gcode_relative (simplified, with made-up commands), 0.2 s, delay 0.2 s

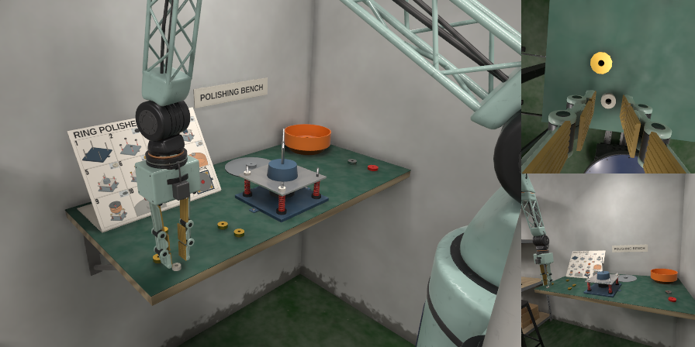R 692 182 45, 0 0 -100, 0 -100 0, 37. Base. Camera -85 608 625, 68 -62 -39, -67 -74 1

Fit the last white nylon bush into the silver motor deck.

G91 G1 X0.0 Y-0.1 Z-5.7
